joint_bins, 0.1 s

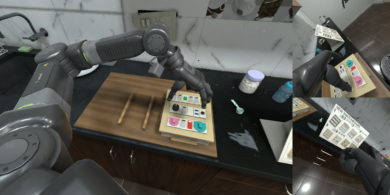R joints 94 108 -74 119 101 -69 -4, 321 -458 221, 0 0 -100, 96 27 0, 0, tips 33 78 95, 28 110 121, 5 40 64, -10 38 59, -22 38 55. L joints 83 59 -69 118 98 -66 -9, 402 145 191, 2 -3 -100, -39 92 -3, 96, tips 15 10 123, 24 -102 125, 6 -104 125, -10 -41 65, -22 -40 57. Torso joints 307. Base. Head 38 44. Camera 70 49 540, 54 44 -72, 61 -79 -2

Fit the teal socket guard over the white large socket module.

128 128 128 128 128 128 128 0 128 128 128 128 128 128 128 128 128 128 128 128 128 128 128 127 140 132 131 136 125 119 255 128 128 128 128 128 128 128 128 128 128 128 128 128 128 128 128 128 128 128 128 128
